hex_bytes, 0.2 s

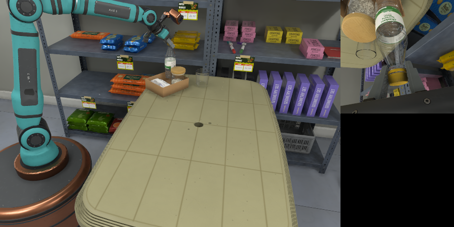R 5 452 1472, 55 76 34, -54 0 84, 31. Camera 1405, 0 53 85, 100 0 0

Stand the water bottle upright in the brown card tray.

8697FF882800800800CD2
